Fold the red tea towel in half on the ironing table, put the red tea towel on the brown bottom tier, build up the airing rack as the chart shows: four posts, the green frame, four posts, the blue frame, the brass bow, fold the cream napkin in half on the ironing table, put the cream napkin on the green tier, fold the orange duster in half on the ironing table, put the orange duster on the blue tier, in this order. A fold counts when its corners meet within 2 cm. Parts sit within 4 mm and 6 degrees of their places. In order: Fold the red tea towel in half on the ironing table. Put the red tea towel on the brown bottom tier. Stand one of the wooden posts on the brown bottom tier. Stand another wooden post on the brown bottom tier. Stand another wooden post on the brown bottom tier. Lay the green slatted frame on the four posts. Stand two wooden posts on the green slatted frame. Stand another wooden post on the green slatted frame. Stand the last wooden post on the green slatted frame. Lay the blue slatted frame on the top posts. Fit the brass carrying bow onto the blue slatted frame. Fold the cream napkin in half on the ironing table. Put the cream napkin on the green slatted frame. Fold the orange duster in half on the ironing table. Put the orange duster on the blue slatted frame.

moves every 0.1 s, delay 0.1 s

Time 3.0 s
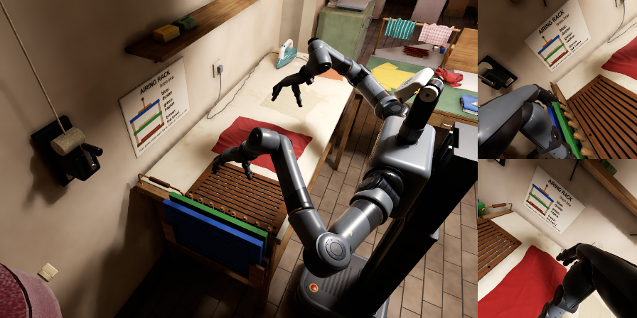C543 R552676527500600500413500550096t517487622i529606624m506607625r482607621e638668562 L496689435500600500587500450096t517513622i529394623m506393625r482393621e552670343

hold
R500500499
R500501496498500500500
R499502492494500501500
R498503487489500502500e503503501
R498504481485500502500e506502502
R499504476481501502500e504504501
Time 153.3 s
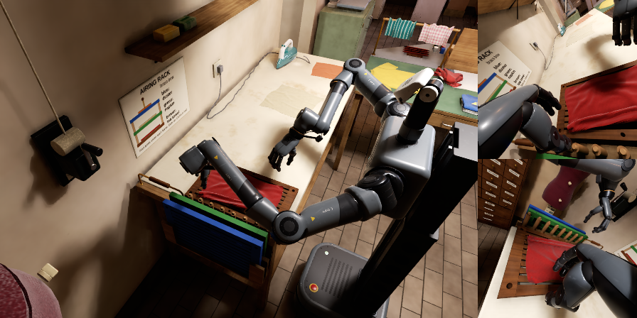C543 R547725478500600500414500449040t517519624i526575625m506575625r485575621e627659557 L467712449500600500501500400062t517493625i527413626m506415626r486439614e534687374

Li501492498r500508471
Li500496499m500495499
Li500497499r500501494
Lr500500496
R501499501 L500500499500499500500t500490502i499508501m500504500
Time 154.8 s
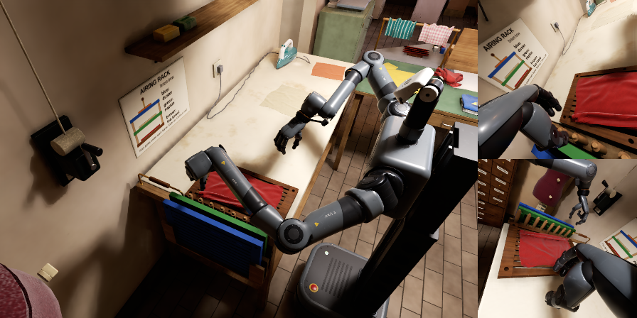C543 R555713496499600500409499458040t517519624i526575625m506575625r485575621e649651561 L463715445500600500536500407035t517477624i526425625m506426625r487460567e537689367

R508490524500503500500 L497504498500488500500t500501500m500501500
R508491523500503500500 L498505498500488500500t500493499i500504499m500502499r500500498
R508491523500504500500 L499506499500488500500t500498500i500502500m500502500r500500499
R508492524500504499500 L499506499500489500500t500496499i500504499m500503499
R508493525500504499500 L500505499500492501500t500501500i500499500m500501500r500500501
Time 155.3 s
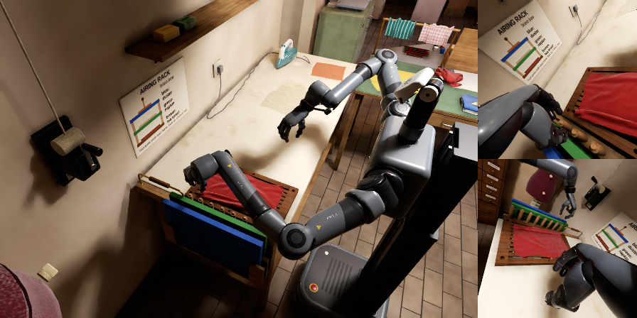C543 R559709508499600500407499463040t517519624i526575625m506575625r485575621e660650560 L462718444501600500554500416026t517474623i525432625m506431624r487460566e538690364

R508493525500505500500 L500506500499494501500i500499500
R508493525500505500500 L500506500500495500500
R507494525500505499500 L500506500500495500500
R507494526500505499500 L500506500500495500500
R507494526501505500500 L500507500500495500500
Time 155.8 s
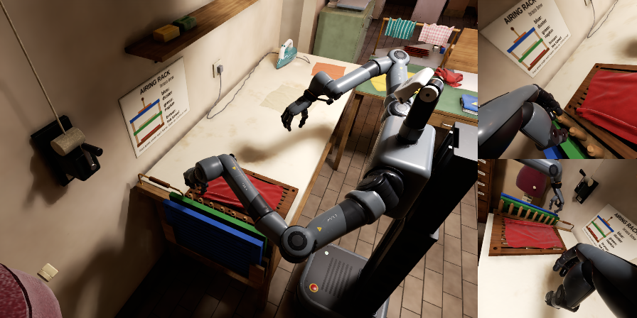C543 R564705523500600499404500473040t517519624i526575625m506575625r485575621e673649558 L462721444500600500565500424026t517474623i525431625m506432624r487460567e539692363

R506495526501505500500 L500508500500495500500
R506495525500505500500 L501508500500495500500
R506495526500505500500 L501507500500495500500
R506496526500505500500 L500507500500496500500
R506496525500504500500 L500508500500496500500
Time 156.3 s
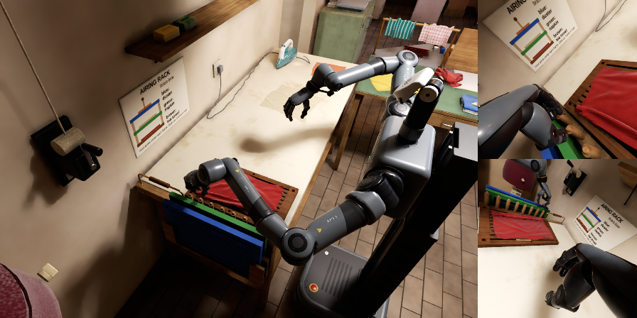C543 R568702537499600500402499482040t517519624i526575625m506575625r485575621e681649555 L462726444500600500572500430027t517474623i525431625m506432624r487460567e540693362

R506497525500504500500 L500508500500495500500
R505498523500504499500 L500507500500496500500
R504498520501504499500 L500506500500497500500
R503498514501503500500 L500505500500498500500e501499498
R502499509 L500503500500498500500
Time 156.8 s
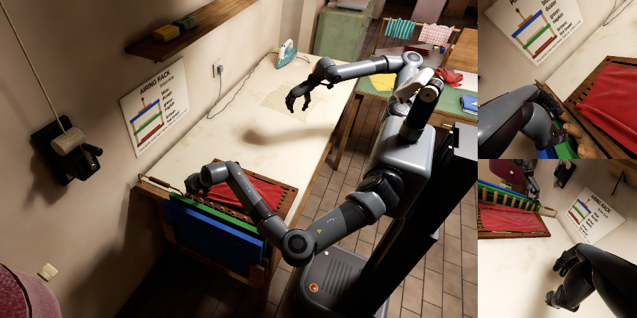C543 R570700549500600500401500489040t517519624i526575625m506575625r485575621e684650554 L462729444500600500576500435027t517474623i525431625m506432624r487460567e541695362

hold
hold
R500500500
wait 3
L500501499
L500503499
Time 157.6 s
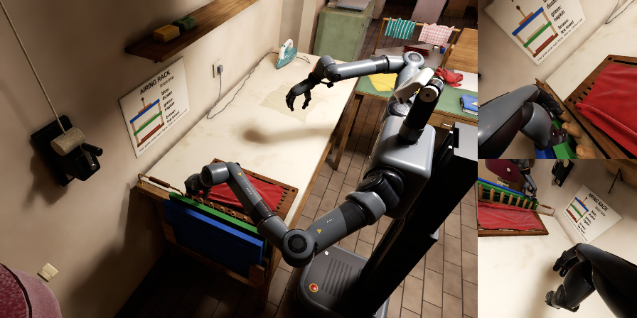C543 R571700551500600500401500490040t517519624i526575625m506575625r485575621e685650554 L462730444500600500577500437027t517474623i525431625m506432624r487460567e540694362

L501504499
L501505500
L501506500
L500506500
L500505499499500501500
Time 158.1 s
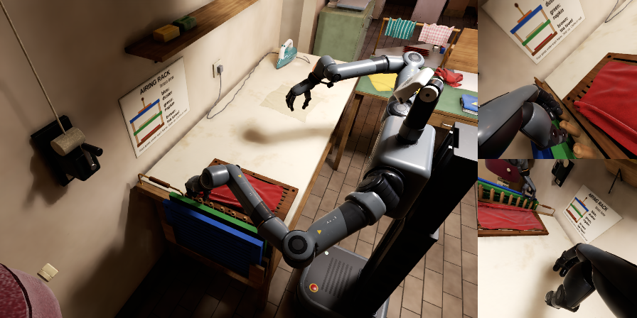C543 R571700551500600500401500490040t517519624i526575625m506575625r485575621e685650554 L462733444500600500577500437027t517474623i525431625m506432624r487460567e541695362

L500505499
L501505500
L501505500
L500505500
L500505500
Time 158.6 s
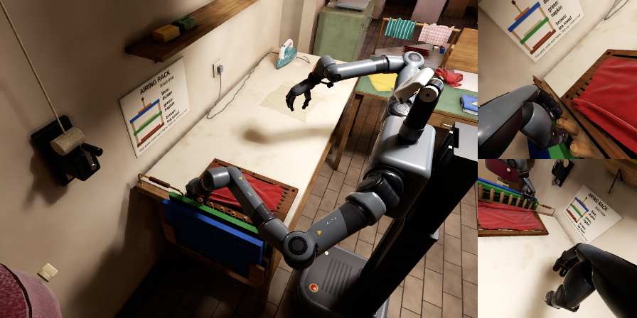C543 R571700551500600500401500490040t517519624i526575625m506575625r485575621e685650554 L462735443499600499577500437027t517474623i525431625m506432624r487460567e541696361

L500505500
L500505500
L500505499
L500505499
L500505500
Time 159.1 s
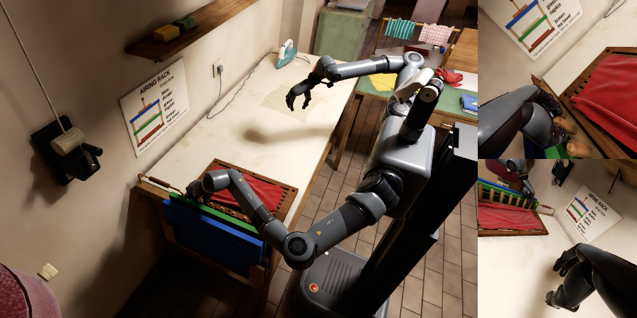C543 R571700551500600500401500490040t517519624i526575625m506575625r485575621e685650554 L462739443500600499577500437027t517474623i525431625m506432624r487460567e542698362

L500505500
L500505500
L500504500
hold
L500502500
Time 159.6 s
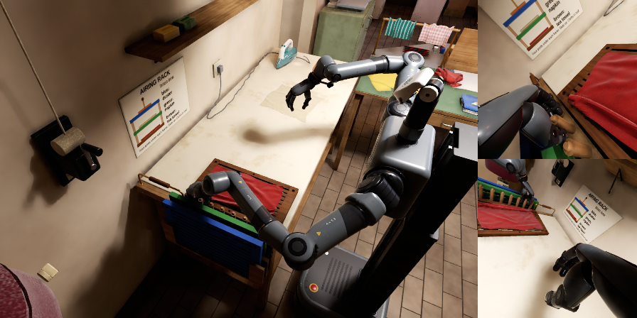C543 R571700551500600500401500490040t517519624i526575625m506575625r485575621e685650554 L462741443499600499578500437027t517474623i525431625m506432624r487460567e542699362

hold
hold
hold
Lt500497500i500504500m500503500
Lt500496500i500505500m500504500
Li499505500m500504500
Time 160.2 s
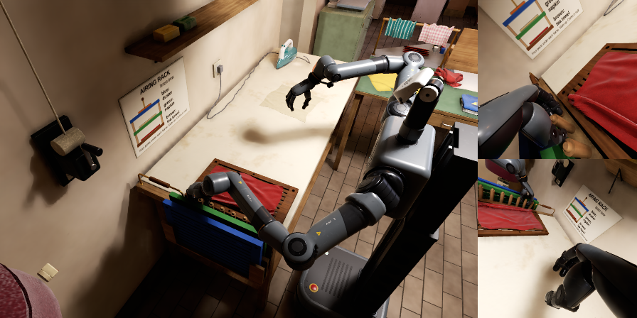C543 R571700551500600500401500490040t517519624i526575625m506575625r485575621e685650554 L462741443499600499577500437024t517473623i525433625m506433624r487460567e542699362

Lt500497500i499505500m500504500
Lt500497500i499505500m500504500
Lt500497500i499506499m500504500
Lt500501500i500501499m500504500
Lm500505500
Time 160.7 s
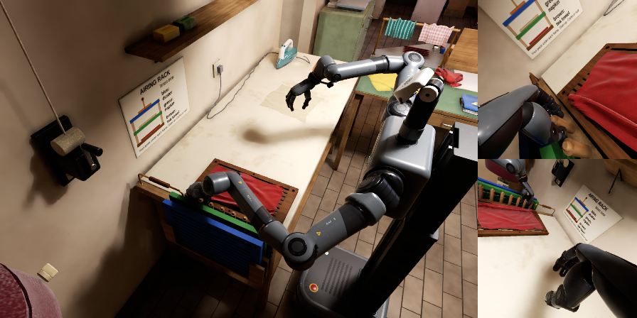C543 R571700551500600500401500490040t517519624i526575625m506575625r485575621e685650554 L462741443499600500577500437015t517470623i525439625m506438624r487460567e542699362

Lt501492498i500504499m500502499r500500499
Lt502481495i499509498m500505497r500500497
hold
Lt502481494i499510497m500507497r500500497
Li499511496m500508496r500500497
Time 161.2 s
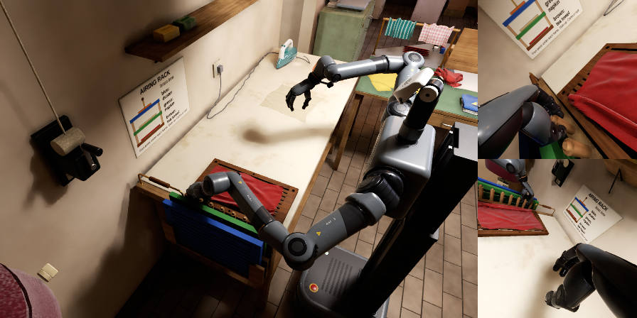C543 R571700551500600500401500490040t517519624i526575625m506575625r485575621e685650554 L462741443499600499577500437011t517468623i525440625m506440624r487460564e542699362

Lr500500497
Lr500500497
Li499511496r500500497
hold
Lr500499497
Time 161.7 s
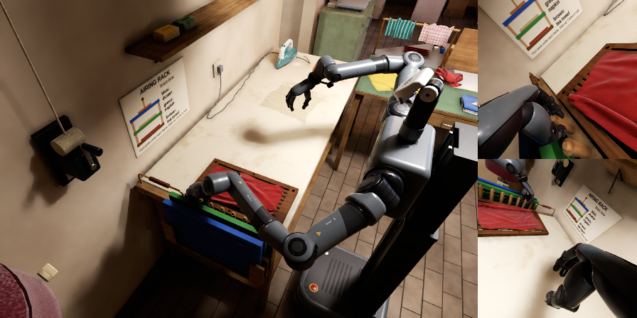C543 R571700551500600500401500490040t517519624i526575625m506575625r485575621e685650554 L462741443500600500577500437011t517468623i525440625m506440624r487460560e542699362

hold
hold
L500499500r500499499
L500498500
L500497500
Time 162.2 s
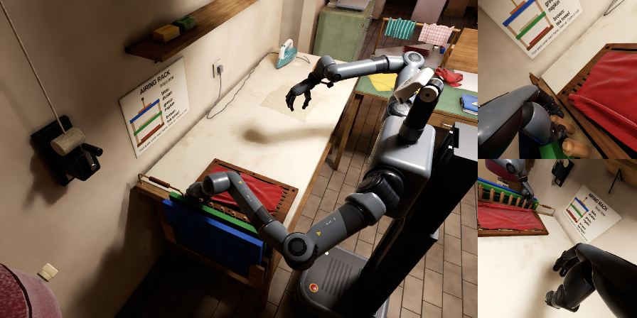C543 R571700551500600500401500490040t517519624i526575625m506575625r485575621e685650554 L462741443500600500577500437011t517468623i525440625m506440624r487458557e542699362

L500495500
L500494500
L500494500
L500495500
L500495500
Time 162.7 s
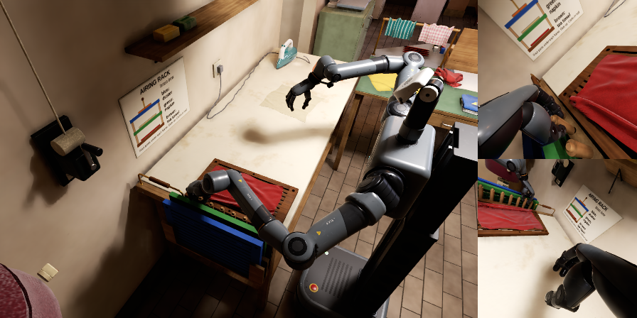C543 R571700551500600500401500490040t517519624i526575625m506575625r485575621e685650554 L462739443499600499577500437011t517468623i525440625m506440624r487458557e542698362

L500494500
L500494500
L500495500
L501495500
L501495499
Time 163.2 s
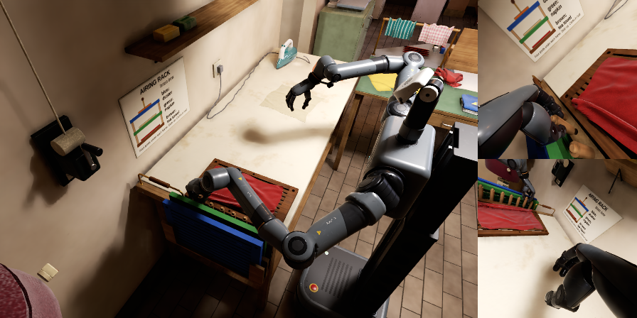C543 R571700551500600500401500490040t517519624i526575625m506575625r485575621e685650554 L462736444499600499577500437011t517468623i525440625m506440624r487458557e541697362

L500495499
L500495500
L500495501
L500496501
L500497500
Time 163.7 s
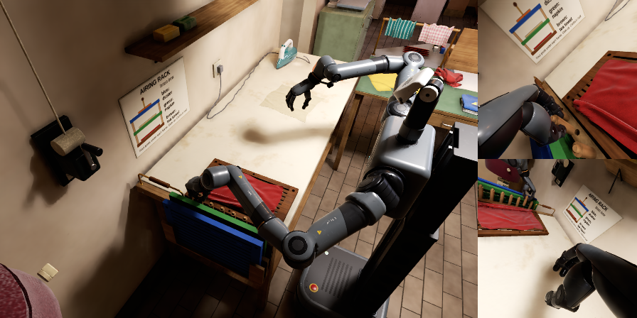C543 R571700551500600500401500490040t517519624i526575625m506575625r485575621e685650554 L462733444499600499577500437011t517468623i525440625m506440624r487458557e541696362

L500498500
hold
hold
L501495503
L502490506
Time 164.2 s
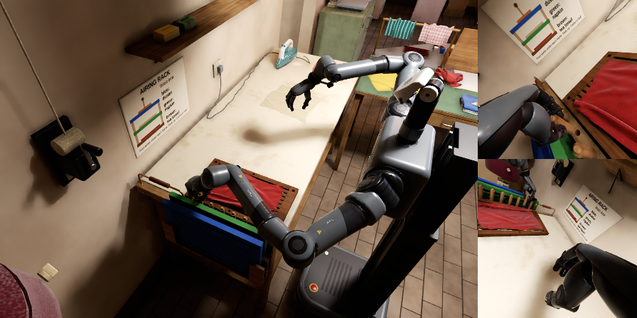C543 R571700551500600500401500490040t517519624i526575625m506575625r485575621e685650554 L462732444500600499578500437011t517468623i525440625m506440624r487458557e541696362

L502486509
L502485512
L499486516
L496489518
L492494518t501483494i499512495m500507497r500499500
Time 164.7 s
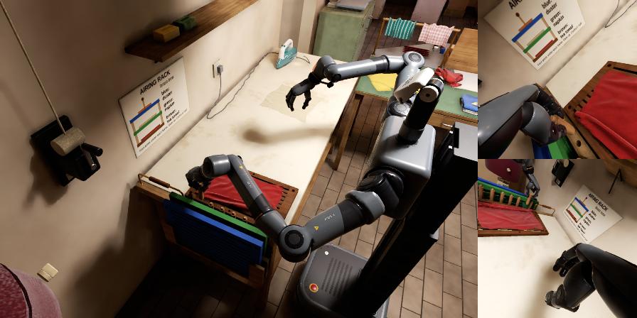C543 R571700551500600500401500490040t517519624i526575625m506575625r485575621e685650554 L462725450499600499577500437011t517468623i525440625m506440624r487458557e539694366

L488498517
L486501517
L485501516
L484500514t503481493
L484501513t503479493i499512496m500508497
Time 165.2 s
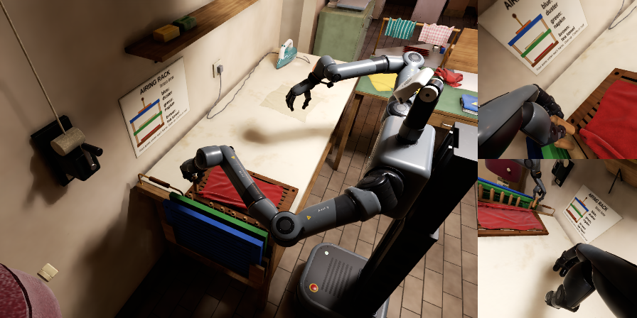C543 R571700551500600500401500490040t517519624i526575625m506575625r485575621e685650554 L455725460500600499577500437011t516468623i525441624m506440624r486457557e534694378

L486505510t503477491i499514495m500509496
L489509507t504475490i499515494m500511495
L492509504i499516494
L496506502
L498503500
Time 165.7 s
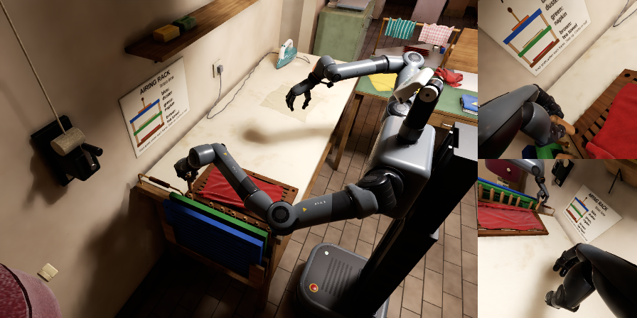C543 R571700551500600500401500490040t517519624i526575625m506575625r485575621e685650554 L449728464500600499577500437011t516467623i525441625m506440624r486457557e532694388

L500501500
hold
hold
L499503500501500500500
L499506501502500499500
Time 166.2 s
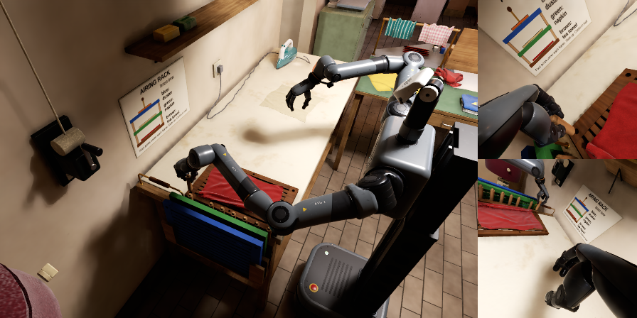C543 R571700551500600500401500490040t517519624i526575625m506575625r485575621e685650554 L449729464499600500577500437011t516467623i525441625m506440624r486457557e532694388

L499508501502500499500
L499507501502500500500
L499504501
L500501500
hold
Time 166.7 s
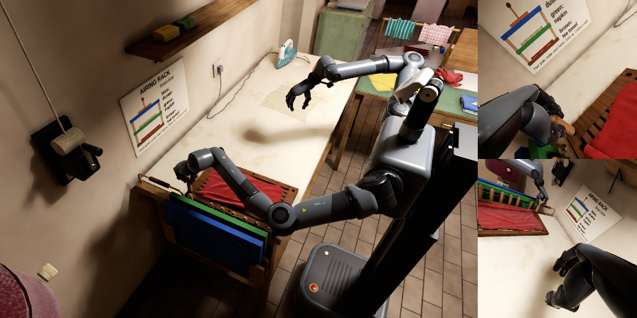C543 R571700551500600500401500490040t517519624i526575625m506575625r485575621e685650554 L448732465500600503577501437011t516467623i525441625m506440624r486457557e533696388

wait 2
L500501500
hold
L500502500
L500502500
L500502500
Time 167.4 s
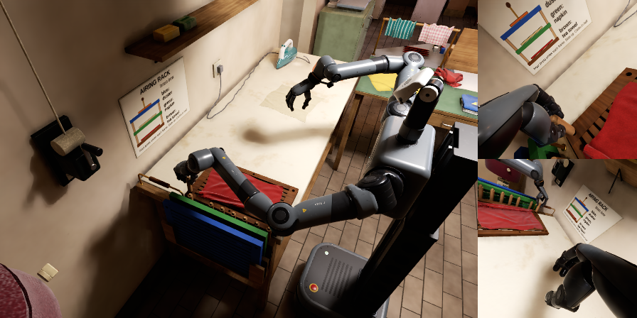C543 R571700551500600500401500490040t517519624i526575625m506575625r485575621e685650554 L448732465500600503577501437011t516467623i525441625m506440624r486457557e533696388

L500502500
hold
L500502500t505476491i499517493
L500502500
L501502500
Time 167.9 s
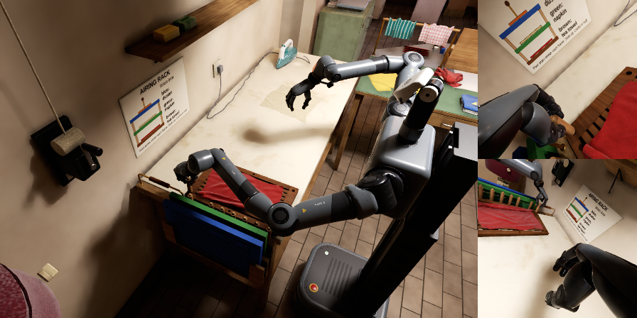C543 R571700551500600500401500490040t517519624i526575625m506575625r485575621e685650554 L448734465500600503577501437011t516467623i525441625m506440624r486457557e533696388

L501502500
hold
L500502500
L500502500
L500502500
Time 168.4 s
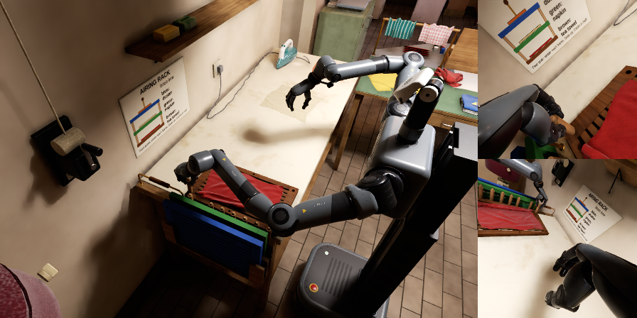C543 R571700551500600500401500490040t517519624i526575625m506575625r485575621e685650554 L448735465500600503577501437011t517467623i525441625m506440624r486457557e533697388

L500502500
L500502500
L500502500
hold
L500502499
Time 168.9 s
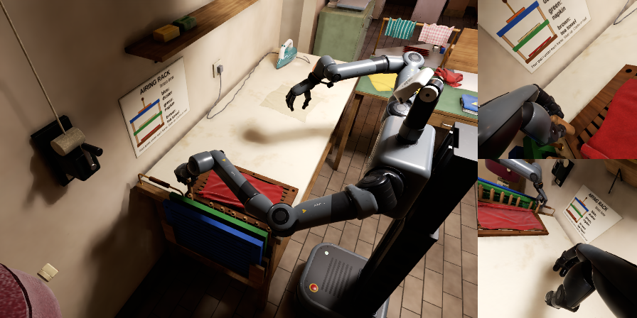C543 R571700551500600500401500490040t517519624i526575625m506575625r485575621e685650554 L448736465500600503577502437010t517467623i525441625m506440624r486457557e533697388

hold
L500502500
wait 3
L500505500
L500507500
L501509499500501499500
R499500500 L500510500
L500511500
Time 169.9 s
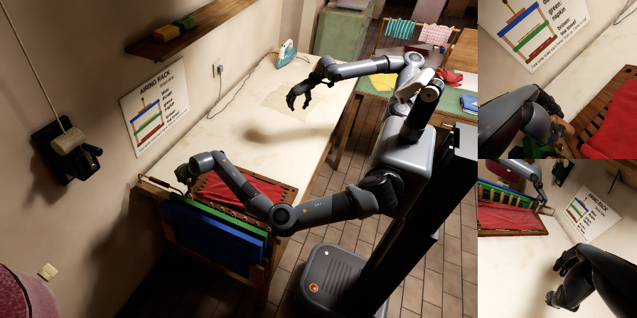C543 R571700551499600500401500490040t517519624i526575625m506575625r485575621e685650554 L448736465500600503577502436010t517467623i525441624m506441624r486457557e533698388

hold
L500512499
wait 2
L500513500
hold
Li499517492m500509496
hold
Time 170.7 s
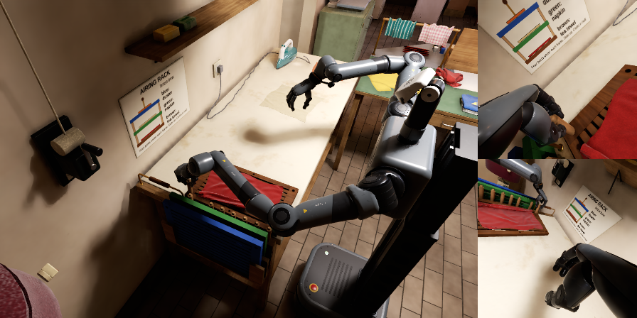C543 R572700551499600500401499490040t517519624i526575625m506575625r485575621e685650554 L448736465500600503577502436010t517468623i525442624m506441623r486457557e533698389

hold
L500513499
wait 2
L501512499
L501510499
L500509500
L500507500
hold
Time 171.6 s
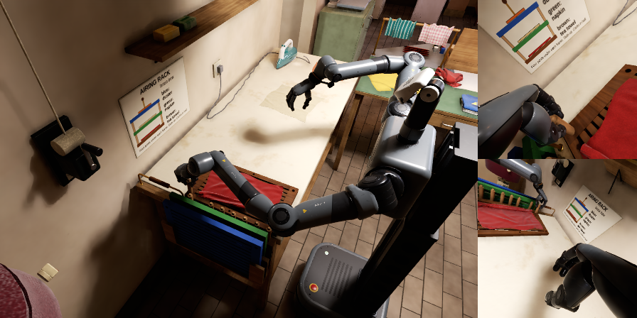C543 R572700551500600500401500490040t517519624i526575625m506575625r485575621e685650554 L448736465500600503577502436010t517468623i525441624m506441623r486457557e533698389

L500506500
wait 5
L501504500
L501503500
L500502500
L500501500
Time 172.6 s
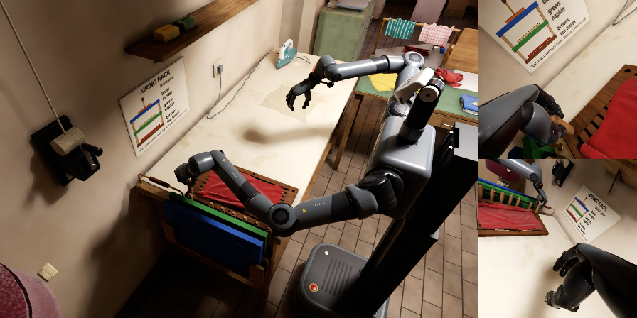C543 R571700551500600500401500490040t517519624i526575625m506575625r485575621e685650554 L448736465500600503577501436010t517468623i525441624m506441623r486457557e533698389

L500500500
hold
L501499500
hold
hold
L500500500
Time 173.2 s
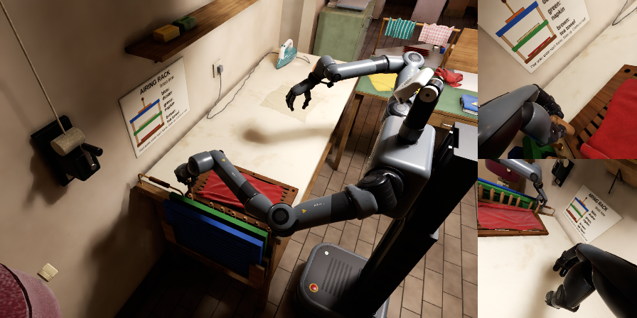C543 R571700551500600500401500490040t517519624i526575625m506575625r485575621e685650554 L448736465501600503577501436010t517468623i525441624m506441623r486457557e533697388

hold
hold
L500499500m500508497
hold
L500498500
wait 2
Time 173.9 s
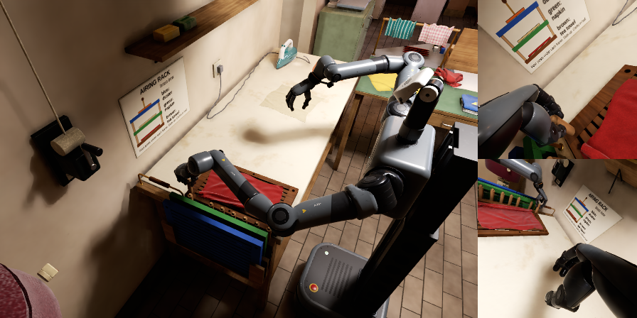C543 R571700551500600500401500490040t517519624i526575625m506575625r485575621e685650554 L448735465501600503577501436011t517468623i525441624m506441624r486457557e533697388

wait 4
L500501500
L500502500
L501502500
hold
hold
hold
